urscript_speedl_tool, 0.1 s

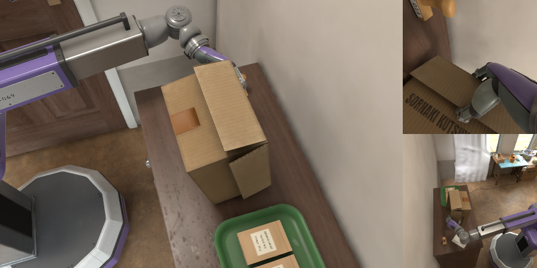R 41 663 465, -1 39 -92, 100 -8 -5, 72, tips 15 3 122, 21 96 121, 4 85 123, -12 87 120, -28 93 103. Camera 816, -1 87 48, 100 2 0

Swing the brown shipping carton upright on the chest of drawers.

speedl(in_tool([-0.011, 0.011, -0.009, -0.11, 0.04, 0.16]), a=5)
rq_move(98)
set_thumb([0.000, 0.000, 0.000])
set_index([0.000, 0.000, 0.000])
set_middle([0.000, 0.000, 0.000])
set_ring([0.000, 0.000, 0.000])
set_little([0.000, 0.000, 0.000])
